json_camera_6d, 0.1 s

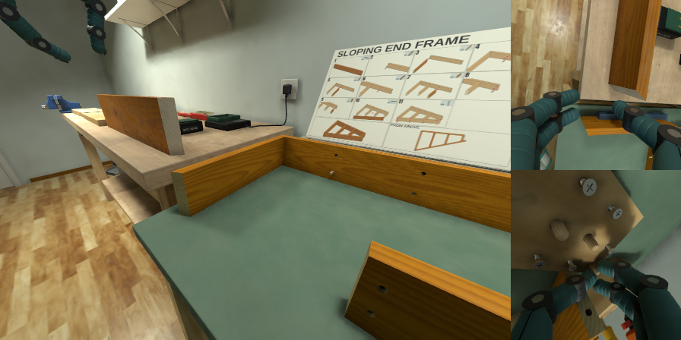R 701 94 214, 31 92 -24, 89 -37 -27, 0, tips 0 -8 145, 12 9 147, -12 4 145. L -279 -195 266, -1 70 72, 56 -59 58, 36, tips 0 27 146, 12 -26 146, -12 -26 147. Base. Head 0 25. Camera 233, 0 -91 -42
{"right": {"position": [0.701, 0.094, 0.214], "rotation": [0.336, 0.133, 0.932, 0.890, -0.367, -0.269], "gripper": 0.000, "thumb": [0.000, -0.008, 0.145], "index": [0.012, 0.009, 0.147], "middle": [-0.012, 0.004, 0.145]}, "left": {"position": [-0.279, -0.195, 0.266], "rotation": [-0.829, -0.409, 0.383, 0.560, -0.591, 0.581], "gripper": 0.036, "thumb": [0.000, 0.027, 0.146], "index": [0.012, -0.026, 0.146], "middle": [-0.012, -0.026, 0.147]}, "base": [0.000, 0.000, 0.000], "head": [0.000, 0.435]}

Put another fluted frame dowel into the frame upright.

{"right": {"position": [0.701, 0.086, 0.209], "rotation": [0.337, 0.133, 0.932, 0.890, -0.368, -0.269], "gripper": 0.000, "thumb": [0.000, -0.006, 0.145], "index": [0.012, 0.003, 0.145], "middle": [-0.012, 0.005, 0.145]}, "left": {"position": [-0.279, -0.195, 0.266], "rotation": [-0.829, -0.409, 0.382, 0.560, -0.591, 0.581], "gripper": 0.036, "thumb": [0.000, 0.027, 0.145], "index": [0.012, -0.027, 0.146], "middle": [-0.012, -0.027, 0.146]}, "base": [0.000, 0.000, 0.000], "head": [0.000, 0.434]}
